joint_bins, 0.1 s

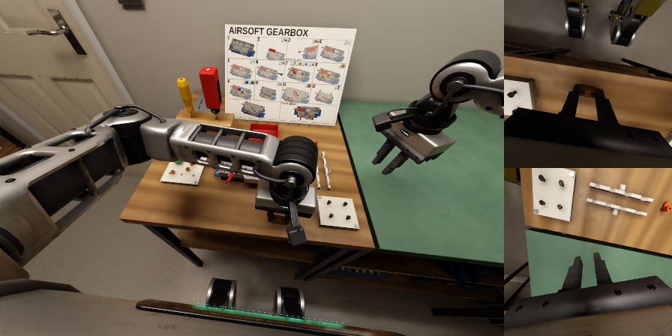R joints 92 62 -95 108 -90 86 -68, 421 -280 102, 0 0 -100, 91 42 0, 22. L joints 70 9 -91 110 -110 93 96, 292 -38 25, 0 0 -100, 8 100 0, 30. Torso joints 373. Base. Head 6 52. Camera 115 8 439, 61 6 -79, 11 -99 0

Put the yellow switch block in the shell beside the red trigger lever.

128 128 128 128 128 128 128 51 131 128 132 130 132 131 129 55 128 128 128 128 128 128
